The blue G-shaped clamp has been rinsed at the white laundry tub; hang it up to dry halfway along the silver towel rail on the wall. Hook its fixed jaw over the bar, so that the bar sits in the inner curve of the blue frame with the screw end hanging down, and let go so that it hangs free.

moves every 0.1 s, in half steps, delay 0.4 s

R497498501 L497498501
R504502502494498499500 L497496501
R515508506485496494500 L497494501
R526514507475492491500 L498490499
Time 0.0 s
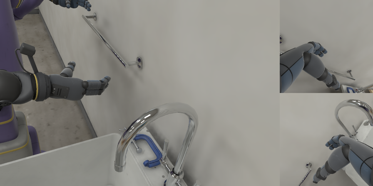C536 R474582376530514594591524467083t517489604i526592607m507592607e368592333 L435578521558519421421490440082t517511604i526408607m507408607e328610538

R531516510469490490500 L498486499
R531518510466490491500 L497482501
R531518510465490493500 L496480500
R528518511465490493500 L496478500
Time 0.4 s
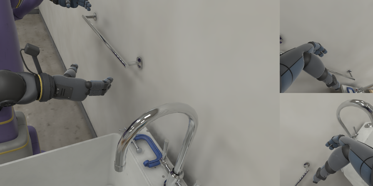C536 R478584377528523593593517468083t517489604i526592607m507592607e372591332 L435578521558519421421490440082t517511604i526408607m507408607e328610539

R527516510465490493500 L497474501
R527514510465490493500 L497472501
R527514510465490493500 L497472501
R524514511465490493500 L497470501
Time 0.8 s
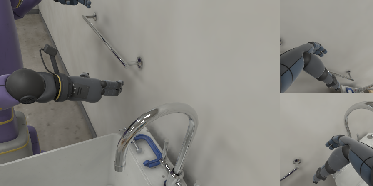C536 R485589379522544587596504473083t517489604i526592607m507592607e382587328 L435574521558519421421490440082t517511604i526408607m507408607e330609540

R522512510465490493500 L497470501
R520512509466490495500 L497472501
R520512509466490495500 L497472501
R519510510464490494500 L496474500
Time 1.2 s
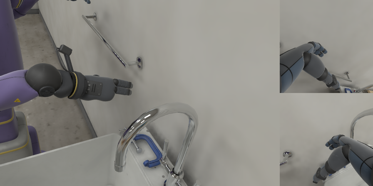C536 R491594381519564574598493481083t517489604i526592607m507592607e391582325 L435568521558519421421490440082t517511604i526408607m507408607e333608541

R518510510464490494500e543462492 L496476500
R518510510466490495500 L497478501
R518510510466490495500 L497480501
R516508509466488495500 L497484501
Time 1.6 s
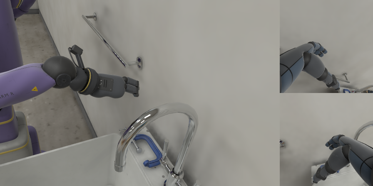C536 R496597382516581556599486492083t517489604i526592607m507592607e401576323 L435563521558519421421490440082t517511604i526408607m507408607e337606543

R514508508464488494500 L497488501
R514508508464490494500 L497492501
R514508508466490495500
R514508508466490495500
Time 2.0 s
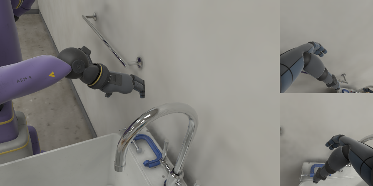C536 R501601384515592535598482504083t517489604i526592607m507592607e410567322 L435559521558519421421490440082t517511604i526408607m507408607e339605545

R513506505466490495500
R512504502465490497500
R512506504465490497500
R511506506465490497500
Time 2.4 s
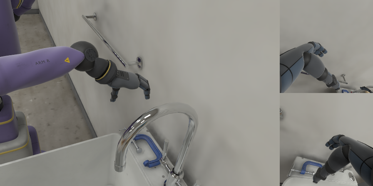C536 R504603385517598511597481517083t517489604i526592607m507592607e420557324 L435558521558519421421490440082t517511604i526408607m507408607e340604545

R511506506465488497500
R511504506463488496500
R511504506464490494500
R511502506466490495500
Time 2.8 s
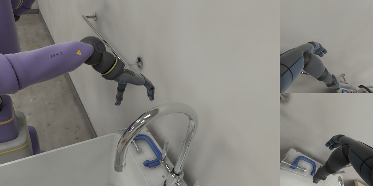C536 R508605385519597487595486529083t517489604i526592607m507592607e425562329 L435558521558519420421490440082t517511604i526408607m507408607e340605545

R509502505465490497500
R507502504469492499500
R507502504473492499500
R504498502483494498500
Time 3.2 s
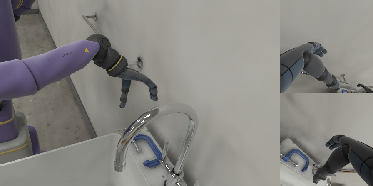C536 R511606385523590464591492540083t517489604i526592607m507592607e430568335 L435558521558519421421490440082t517511604i526408607m507408607e340605545

hold
hold
hold
hold
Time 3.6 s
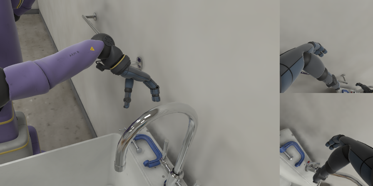C536 R513607386527581448589500546083t517489604i526592607m507592607e433571340 L435558521558519420421490440082t517511604i526408607m507408607e340605545

L496496500
R496496500
L495496502
R496496500
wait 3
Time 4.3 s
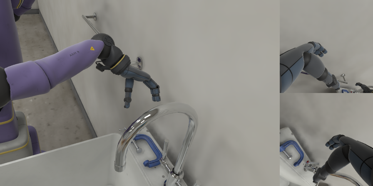C536 R513607386527581448589500546083t517489604i526592607m507592607e432571339 L435558521558519420421490440082t517511604i526408607m507408607e340604545

R497506501 L497506501
R497518501e502526505 L497518501e500518500
R497532501e502546505 L498532499e503534504
R497542501e502556505 L500542500e503544504
R500548500e499556506 L499548502e496546500
